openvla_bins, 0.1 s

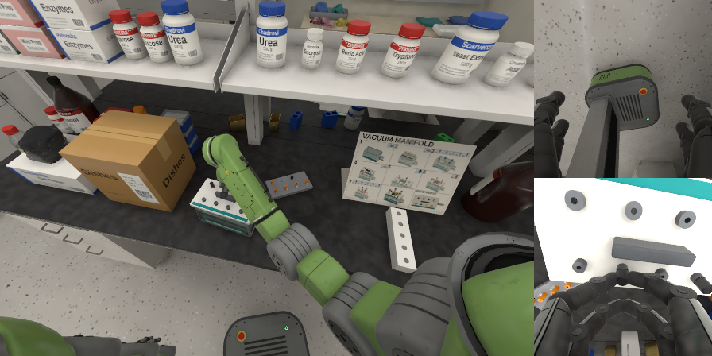R -114 29 766, 2 40 91, -99 -13 8, 7, tips 18 -11 145, 18 11 145, -18 5 145, -18 -5 145. L -441 672 731, 29 62 73, 12 -78 62, 126, tips 18 74 147, 18 -74 147, -18 -74 147, -18 74 147. Base. Head -8 51. Camera 1685, 0 -62 -78

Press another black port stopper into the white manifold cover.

128 126 126 128 128 128 0 128 128 128 128 128 128 128 128 128 128 128 128 128 128 128 128 128 128 255 128 128 128 128 128 128 128 128 128 128 128 128 128 128 128 128 128
